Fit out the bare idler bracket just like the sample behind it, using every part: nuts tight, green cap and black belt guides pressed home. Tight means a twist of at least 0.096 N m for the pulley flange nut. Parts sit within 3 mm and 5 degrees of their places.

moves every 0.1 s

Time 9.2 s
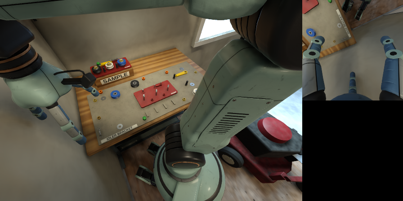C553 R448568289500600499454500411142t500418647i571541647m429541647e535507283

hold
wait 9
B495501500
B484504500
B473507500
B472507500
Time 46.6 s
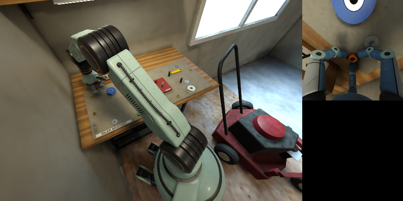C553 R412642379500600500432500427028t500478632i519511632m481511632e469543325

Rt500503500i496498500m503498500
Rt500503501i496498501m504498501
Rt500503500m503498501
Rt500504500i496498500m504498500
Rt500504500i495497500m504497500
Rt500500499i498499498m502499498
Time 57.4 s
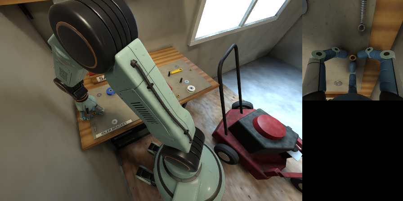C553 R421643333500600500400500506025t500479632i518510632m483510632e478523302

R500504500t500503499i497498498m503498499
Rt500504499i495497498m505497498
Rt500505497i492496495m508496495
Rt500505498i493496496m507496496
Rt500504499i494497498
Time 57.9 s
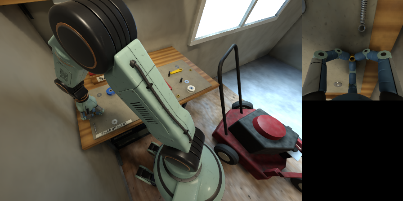C553 R421644333500600500400500506013t500485629i512507629m488507629e478524302

Rm504498499
hold
Rt500503499
Rm505498497
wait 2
R500497501
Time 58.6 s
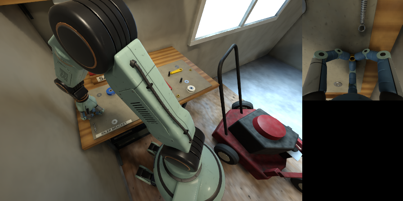C553 R421644333500600499400500505012t500485630i512507630m488507630e478523302

R503492503
R510487508i495497497
R519484514
R529485522
R537488529
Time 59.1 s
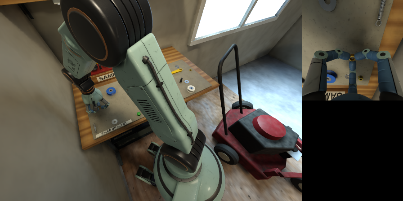C553 R431637341500600500400500505012t500485630i512507630m488507630e485520302

R542490533
R543492533501500500500
R543493533
R544493534
R543493533
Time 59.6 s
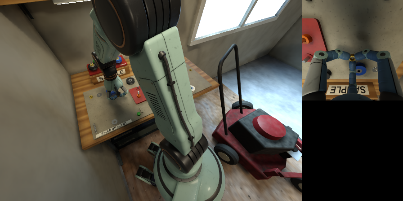C553 R452633357499600500400499505012t500485630i512507630m488507630e495516304

R544492535
R543493534
R543494533
R538498529
R530502524m504497498
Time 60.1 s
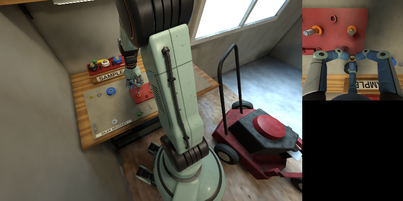C553 R477630375499600500400499506012t500485630i512507630m488507630e500515308

R518505515
R506506506500500499500
Ri495497496
Rm505498497
R500500499
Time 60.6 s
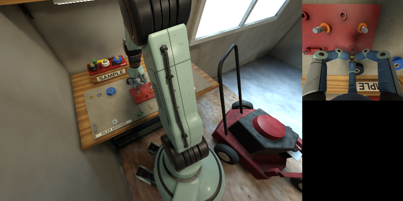C553 R480631378500600500400500506012t500485630i512507630m488506630e501517312

hold
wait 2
R500501500
R500504500
R500506500
R500506500
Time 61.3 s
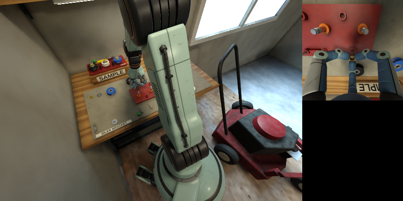C553 R480633378500600500400500506012t500485630i512507630m488506630e501517312

R500505500
R500504500
R500504500
R500504500
R500504500
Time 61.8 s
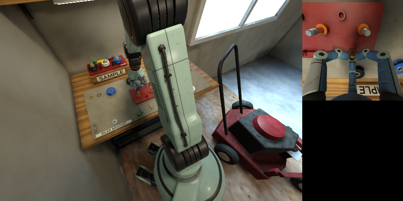C553 R480635378500600500400500506012t500485630i512507630m488506630e500518313

R500505500
R500506500
R500506500
R500506499
R500506499
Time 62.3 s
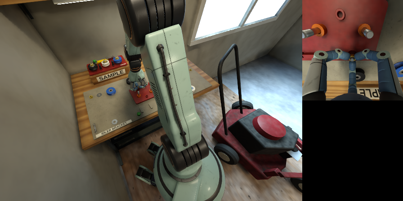C553 R480638378500600500400500506012t500485630i512507630m488506630e499518315

R500505500
R500505500
R500504500
R500500500
hold
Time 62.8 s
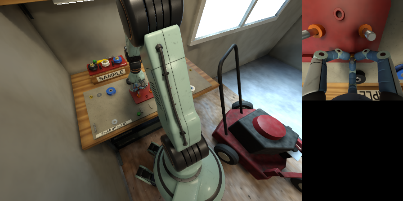C553 R480640378500600500400500506012t500485630i512507630m488506630e499519316

hold
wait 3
Ri496496497m505499497
Rt500501500i498498499m502499499
R500499500t500499500i500501500m499500500
Rt500497500i502502500m498501500
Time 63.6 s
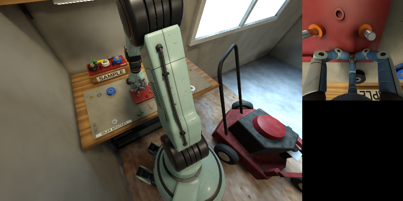C553 R480640378500600500400500506013t500484631i512507630m488507630e499519316

R500499500m498501500
R500496500
R502492501
R507485504500502500500t500499501i502501501m498501501
R514480509500507500500t500493502i507504502m493504502
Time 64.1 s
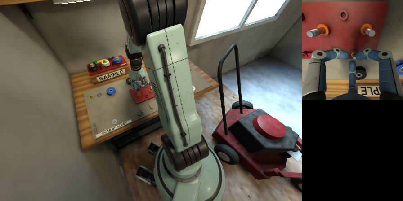C553 R482635379500600500400500508019t500482631i515509630m485508631e500518314

R524481515500520500500t500487503i512507502m487508502
R530487519500532500500i511506502
R531493520500538500500
R529496518500540500500t500497500
R525498516500540499500t500499499
